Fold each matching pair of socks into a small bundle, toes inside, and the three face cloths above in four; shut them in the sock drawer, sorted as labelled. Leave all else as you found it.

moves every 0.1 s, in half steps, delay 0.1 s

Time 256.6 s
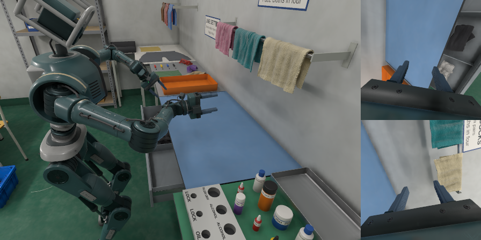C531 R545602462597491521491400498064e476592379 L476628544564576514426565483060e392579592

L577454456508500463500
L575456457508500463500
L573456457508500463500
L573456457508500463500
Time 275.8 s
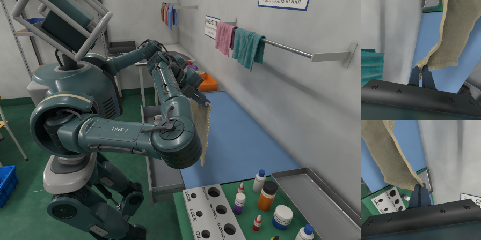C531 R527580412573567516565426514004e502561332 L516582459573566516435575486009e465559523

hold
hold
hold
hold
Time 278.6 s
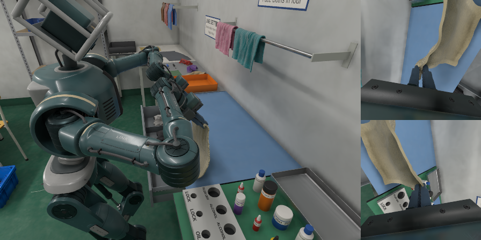C531 R527603412569571515569430515004e502573330 L517605459569571515431571485009e465567525

R539538508 L539538508e502532500
R537540508 L539538510
R537538510 L539538510
R539540508 L539538510
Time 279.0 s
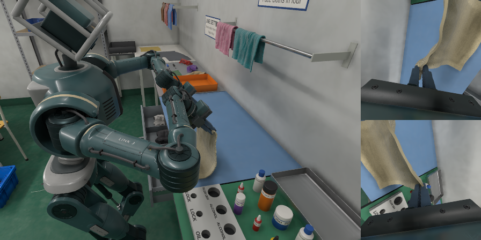C531 R536611414569571515569430515004e503577331 L525613461569571515431571485009e466573525

R539538508 L541536509
R539538510 L539538508
R539538510 L539538508
R539538510 L539538508
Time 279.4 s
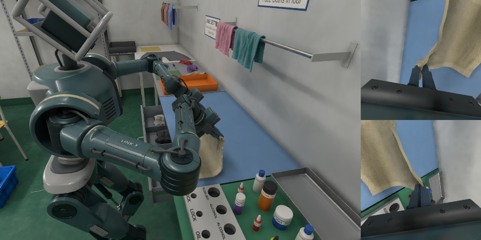C531 R544619416569571515570430515004e503581333 L534621463569571515431571485009e466578524

R537536508 L539534508
R533532507 L535532509
R529530506e503508513 L531528509
R525526505e504502511 L525524505
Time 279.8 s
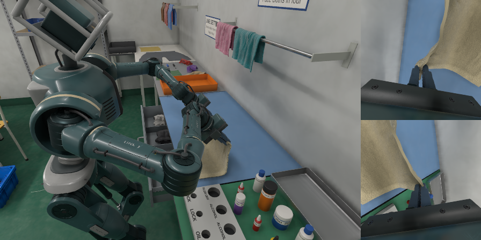C531 R552626417569571515570430515004e504585335 L542628465569571515431571485009e467581522

R523520505e503506513 L522522505
R519516506e502506509 L520518504
R513514505 L516514503
R508508502
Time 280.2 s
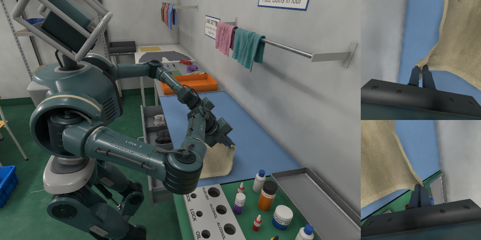C531 R557631419569571515570430515004e504586338 L547633466569571515431571485009e468584521

L502502500
hold
hold
hold
R491500496 L490500498
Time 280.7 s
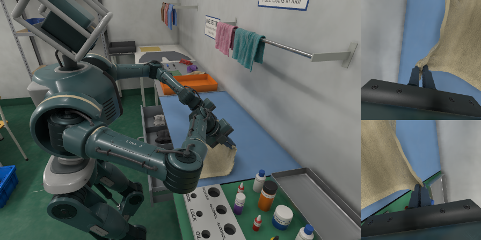C531 R558632419569571515569430515004e504586338 L548634466569571515431571485009e469584520

R481502494 L480500498
R469504493 L470502496
R463506492 L462504494
R457508491 L455508492e492498510
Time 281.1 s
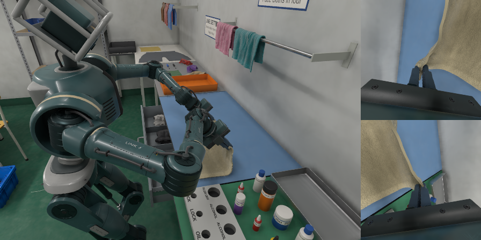C531 R553632418569571515570430515004e504587336 L543634466569571515431571485009e468585521

R452512488498500500500 L450510493500498500500
R450516487498500498500 L451512492
R452520488 L451516490
R455526490500500498500 L453524488500500498500
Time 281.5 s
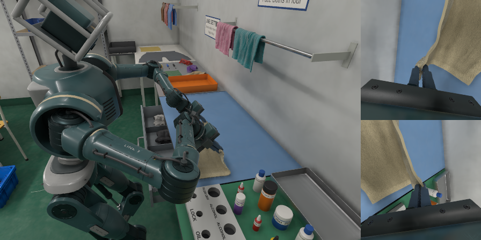C531 R543635416570570515569429515004e502589333 L533636464569571515431571484009e466585524

R455532490500500498500 L455530488
R457536491500500498500 L457538491500500498500
R459538491500500498500 L461540492501500496500
R461540490501500496500 L463542490
